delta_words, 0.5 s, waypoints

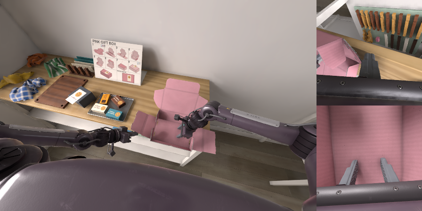R 130 676 271, -30 95 7, 21 0 98, 46. L -134 663 258, 63 68 36, -76 44 49, 0. Base. Head 12 55. Camera 1553, 0 82 57, 100 0 0

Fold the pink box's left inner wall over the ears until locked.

R right 1 down 9 near 3 tipaway 0 L right 40 up 52 away 8 ccw 1 tipleft 1 open 1 B500500500
